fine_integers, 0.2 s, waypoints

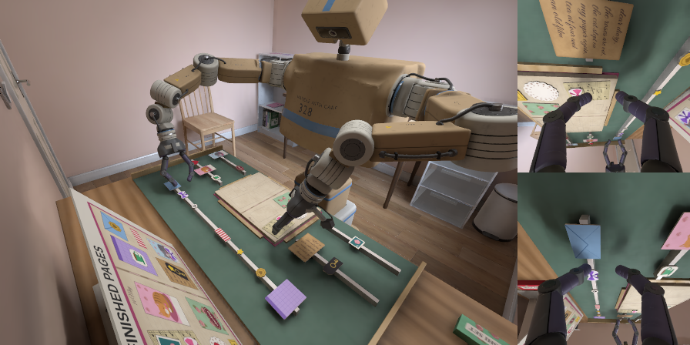R 519 -259 55, 2 42 -91, -100 4 0, 36, tips 0 -27 146, 0 26 147. L 426 141 67, 11 -41 -90, 99 13 5, 35, tips 0 26 146, 0 -25 147. Base. Camera 798 448 524, -58 -63 -52, -74 67 2
51949,-25880,5524,-19338,20176,4231,3588,0,-2691,14611,0,2557,14679,42577,14082,6655,18270,20627,-3472,3500,0,2623,14607,0,-2538,14653,0,0,0

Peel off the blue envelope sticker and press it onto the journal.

51920,-25848,5583,-19338,20181,4259,3840,0,-2893,14613,0,2761,14680,42620,14065,6626,18271,20635,-3470,3310,0,2603,14542,0,-2498,14725,-1,1,-2
